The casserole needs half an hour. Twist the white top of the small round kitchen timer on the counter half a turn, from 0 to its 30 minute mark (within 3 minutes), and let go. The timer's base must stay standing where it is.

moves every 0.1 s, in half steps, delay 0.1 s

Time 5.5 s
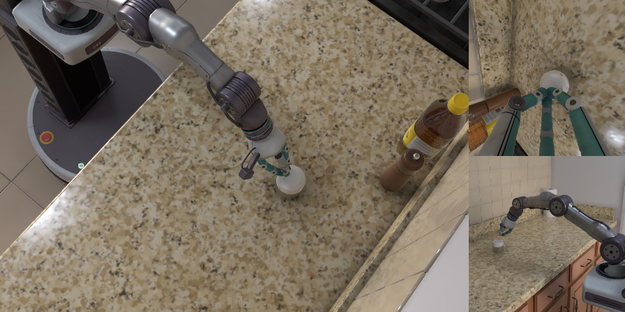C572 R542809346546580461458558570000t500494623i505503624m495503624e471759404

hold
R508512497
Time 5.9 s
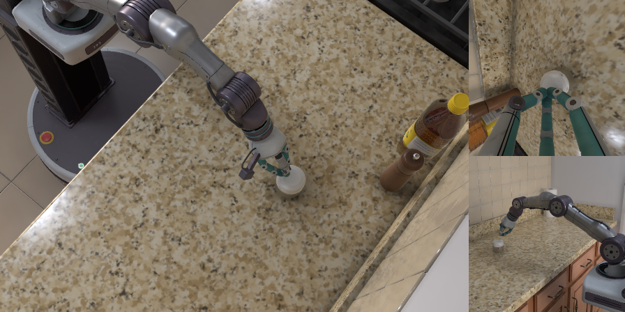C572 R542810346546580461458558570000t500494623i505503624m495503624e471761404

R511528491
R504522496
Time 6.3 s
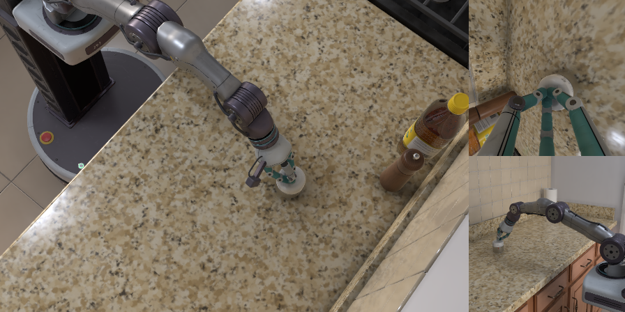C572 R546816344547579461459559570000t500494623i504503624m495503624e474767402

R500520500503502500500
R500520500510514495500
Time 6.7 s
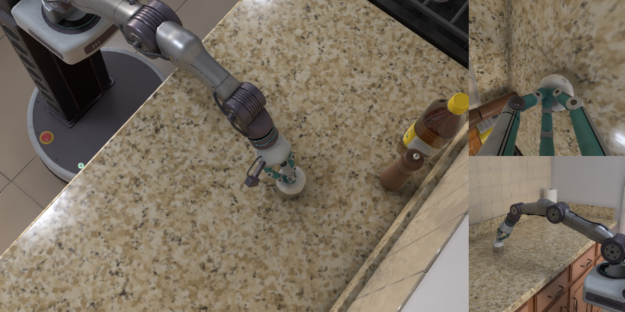C572 R546816344548579461461559571000t500493623i504502623m495503624e474768402

R499518504546576466500t500504498i496498498
R499516504552586460500
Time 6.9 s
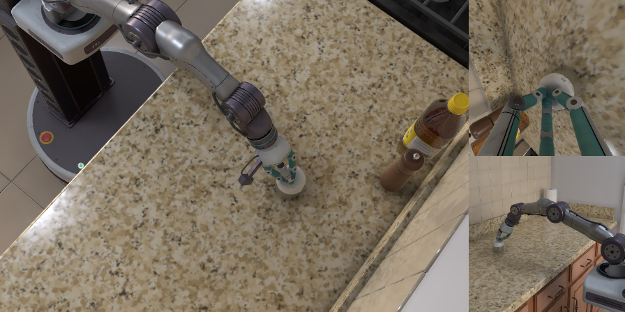C572 R545816345548578461482553583000t500493623i503502622m495503624e474767402

R499516504553588459500t500504498m505497497
R500514506551588457500
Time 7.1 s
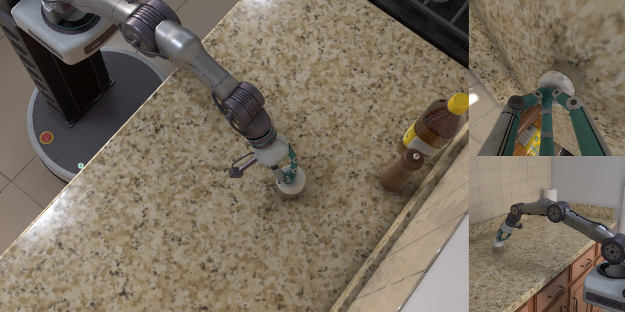C572 R545816345547579461516536592000t500493623i503502622m494503624e473766403

R500514506551588457500t500504498i499499499
R500516506553586459500t500513493i488493491m517490488
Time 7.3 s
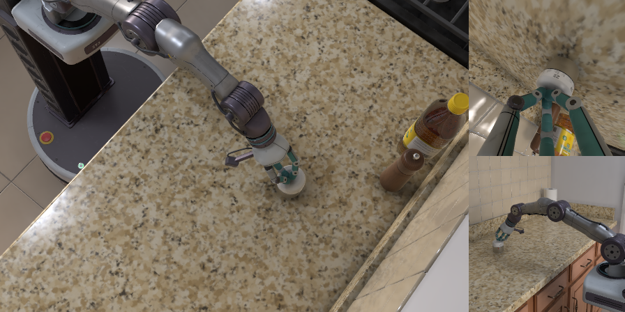C572 R545816345548579461549513586000t500492624i502501622m493504624e473765403

R502518507553586459500t500521486i478487479m526485476
R505518510553586459500t500524483i473484473m530483470
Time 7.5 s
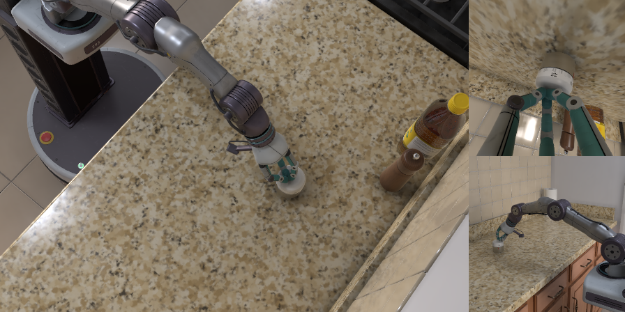C572 R544816345548578461568495573000t500493623i503502622m494504624e473764403

R509516511554588457500m529483471
R509516508554588457500t500521485m529483472
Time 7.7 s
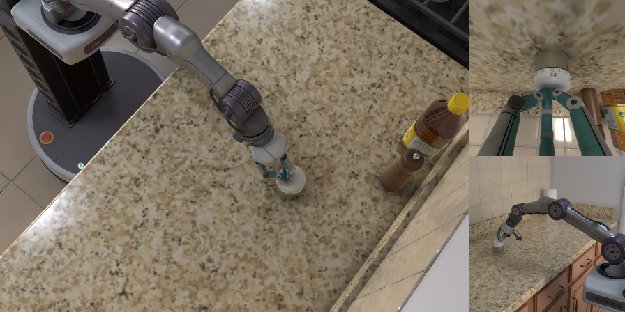C572 R544816346548578461586466538000t500496621i503502622m496503623e473763403

R509514505553586459500
R507514504553586459500i472484474
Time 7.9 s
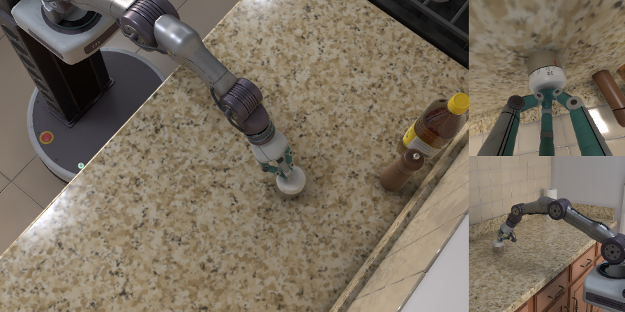C572 R544816347548579461586448501000t500496621i504502622m496503623e473763404

R507514504553588459500t500521486
R507514504553588459500
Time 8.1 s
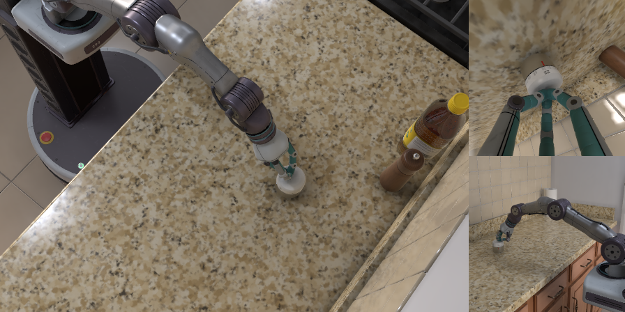C572 R545817348548579461572439466000t500496621i504502622m496502623e473763404

R507514501553586459500i471483473m530483472
R509516502553586459500
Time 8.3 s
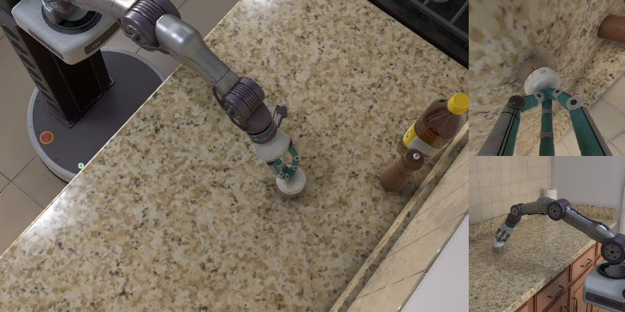C572 R545816348548579462546440435000t500496621i504502622m496502623e473764404

R509516502552584460500
R509518502541566469500
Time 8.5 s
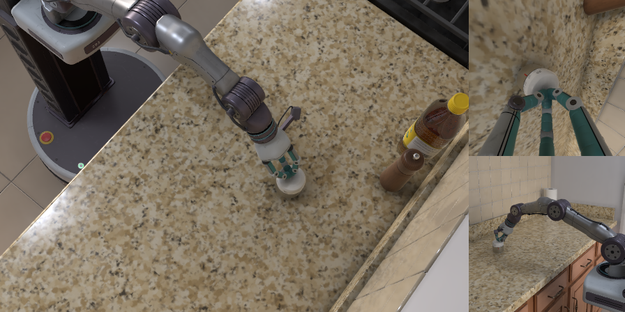C572 R546816348548579462514450415000t500496622i504502623m496502623e474764404

R507518501529544480500
R506518500516524491500i471483472
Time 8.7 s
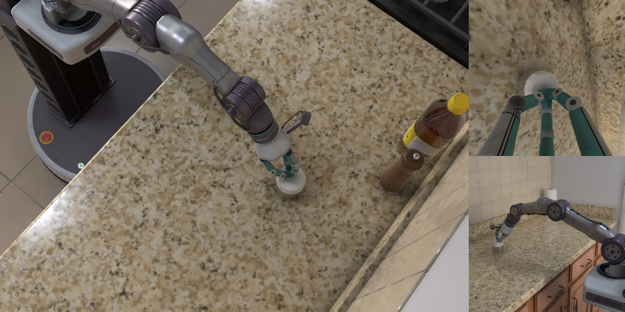C572 R546816348548579462486464408000t500496622i504502623m496502623e474764404

Rt500522484
hold
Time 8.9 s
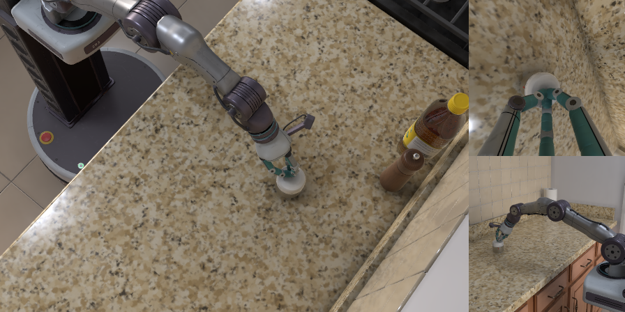C572 R546816348548579462475470408000t500496622i504502623m496502623e474765404

hold
hold
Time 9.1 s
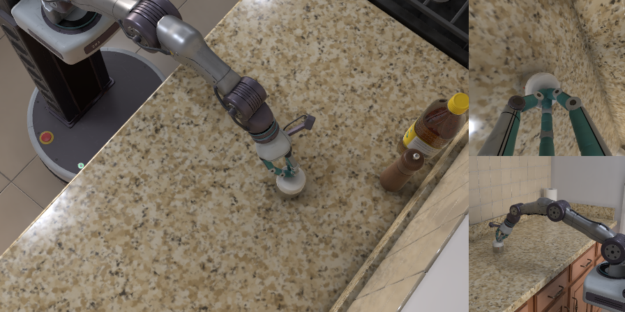C572 R546816348548579462474471408000t500496622i504502623m496502623e474765404

R500510500
R497498500
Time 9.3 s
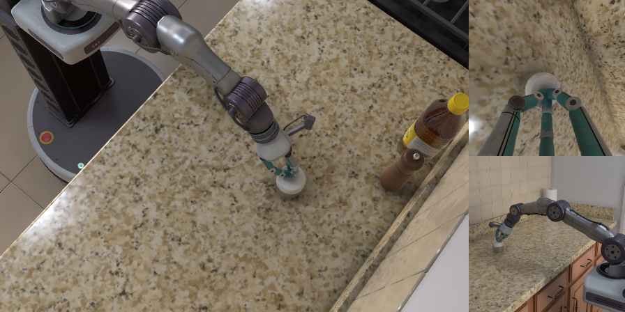C572 R546816348548579462474471408000t500496622i504502623m496502623e474765404

R490482505
R484464512500498500500t500522485i472484473m529483472
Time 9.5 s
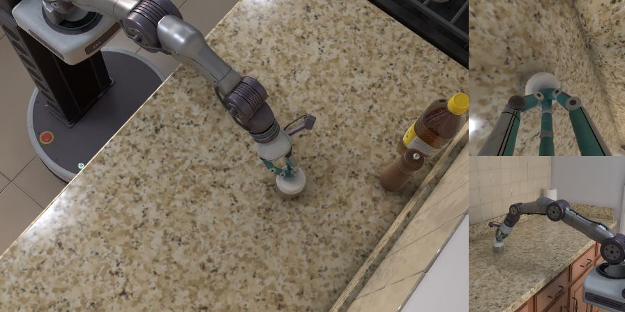C572 R546816348547580462475471408000t500496622i503502623m496502624e474764404

R473448521493490505500t500513491i481489483m520488482
R463440529488480511500t500503497i493496494m508496493
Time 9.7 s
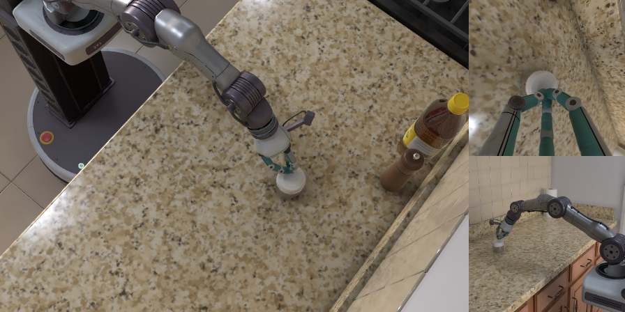C572 R545811350548579462476470408000t500495622i503502623m496502624e472760405

R457434534485474514500t500483501i515509500m486508499
R452430535484470515500t500474501i527515501m474515500
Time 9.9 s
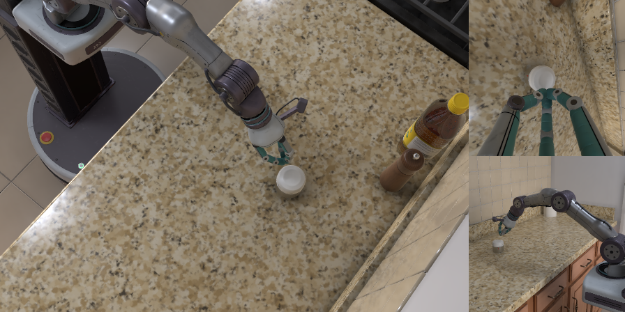C572 R541805353548579462485464408000t500494622i504502622m495503623e469753408

R450430538484470515500t500462502i532519502m469518501
R450434538484470515500t500463502i539522501m462522501
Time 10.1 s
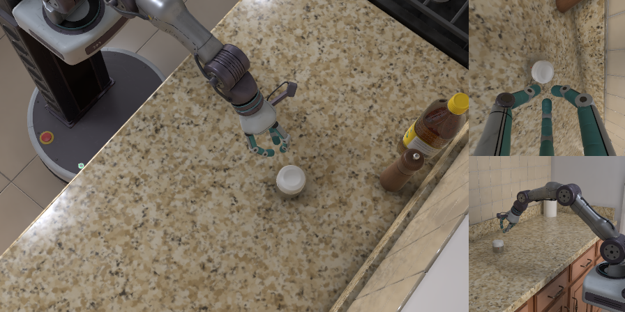C572 R536797357548579462498458409030t500477623i518510623m482510623e464746412

R455442535484470515500t500462500i536521499m464521499
R463452529484470515500t500475499
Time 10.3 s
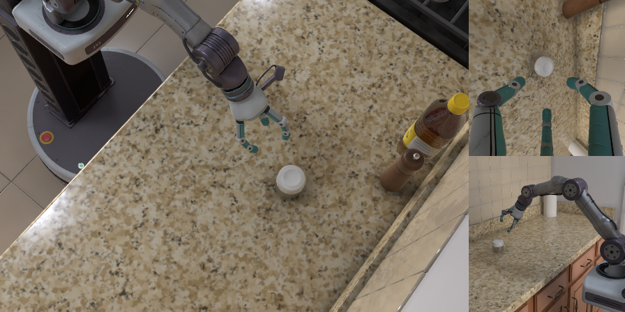C572 R532792360548579462507454412065t500459625i533519625m467519625e459739416

R473466521487476512500i514508498
R481478512491482508500t500492498
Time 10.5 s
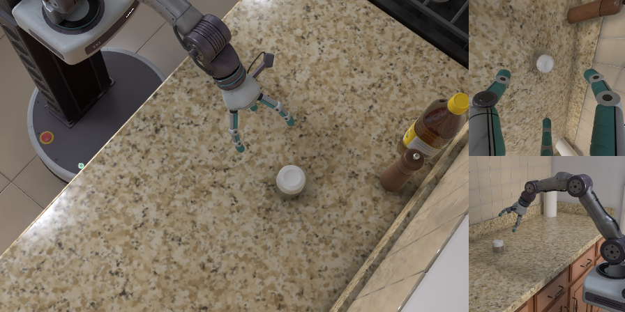C572 R527786364548579462521448417116t500436624i557533624m443533624e455735419

R490488505496490504500
Rt500497499
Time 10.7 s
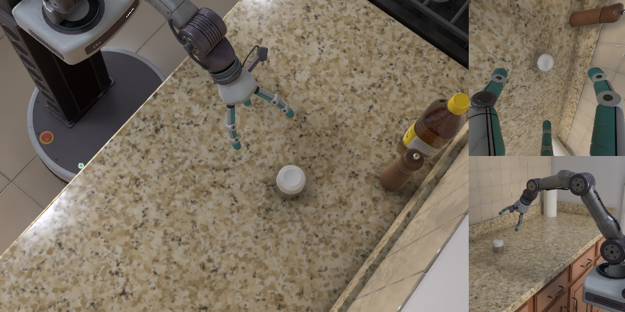C572 R526784365548579462527445421119t500432623i559534623m441534623e453733421

R497500497
R497500497500500500500t500501500
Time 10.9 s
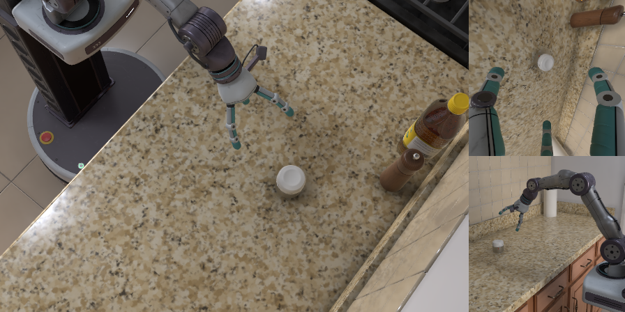C572 R526784365548579462528446421119t500430623i559534623m441534623e453733421

hold
hold
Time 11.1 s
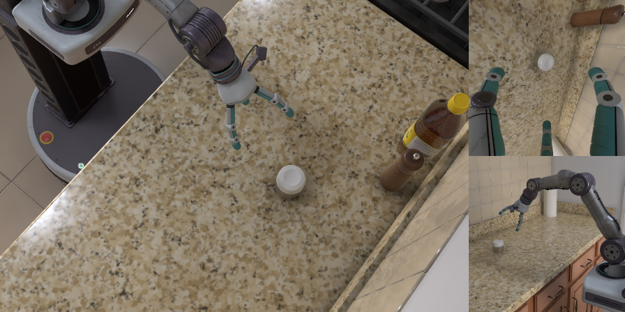C572 R526784365548579462528446421119t500431623i559534623m441534623e453733421

hold
hold
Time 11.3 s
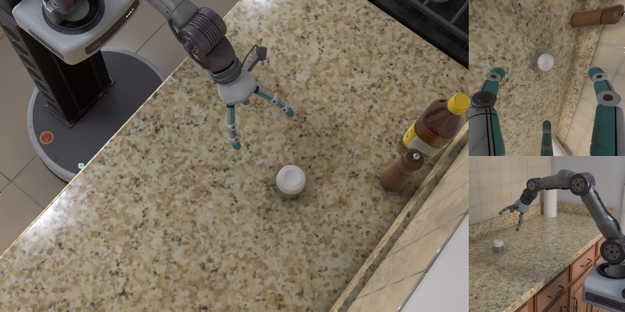C572 R526784365548579462528446421119t500431623i559534623m441534623e453733421

hold
hold
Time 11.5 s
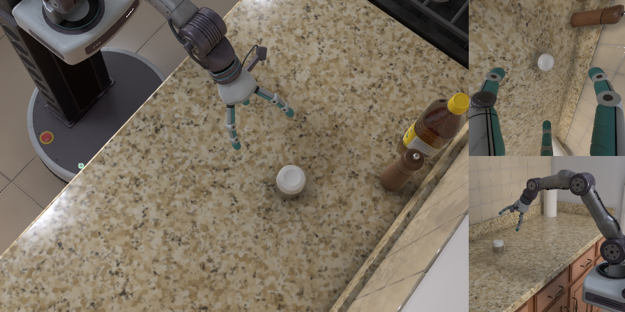C572 R526784365548579462528446421119t500431623i559534623m441534623e453733421

hold
hold
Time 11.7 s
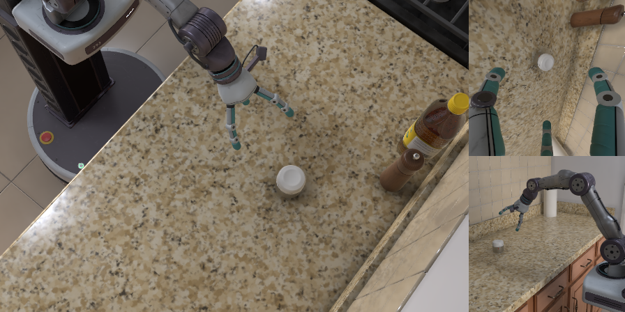C572 R526784365548579462528446421119t500431623i559534623m441534623e453733421

hold
hold
